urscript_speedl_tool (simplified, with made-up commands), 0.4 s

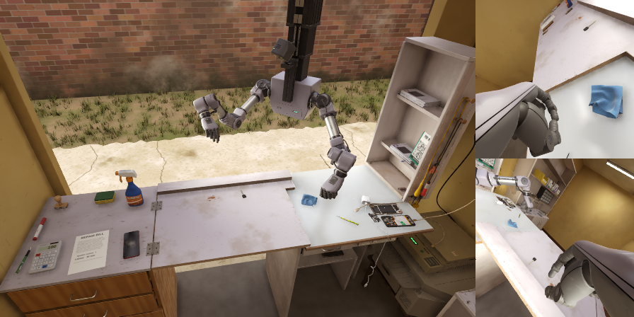R -128 831 1387, 10 98 -18, 48 -20 -85, 5, tips 15 32 124, 22 61 125, 5 43 74, -11 40 66, -27 38 60. L 470 982 1067, 16 99 -3, 85 -12 51, 0, tips 15 -41 107, 21 -51 109, 5 -44 67, -12 -41 59, -27 -39 54. Base. Camera 1086, 0 57 82, 100 0 0

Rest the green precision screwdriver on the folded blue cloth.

right: speedl(in_tool([0.000, 0.000, 0.000, 0.00, 0.00, 0.00]), a=5)
right: rq_move(241)
right: set_thumb([0.000, 0.000, 0.000])
right: set_index([0.000, 0.000, 0.000])
right: set_middle([0.000, 0.000, 0.000])
right: set_ring([0.000, 0.000, 0.000])
right: set_little([0.000, 0.000, 0.000])
left: speedl(in_tool([-0.024, 0.011, 0.019, 0.03, 0.02, -0.15]), a=5)
left: rq_move(255)
left: set_thumb([0.001, 0.021, 0.003])
left: set_index([0.003, -0.020, 0.005])
left: set_middle([0.000, 0.000, 0.011])
left: set_ring([0.001, 0.002, 0.011])
left: set_little([0.001, 0.002, 0.007])
set_base([0.000, 0.000, 0.000])
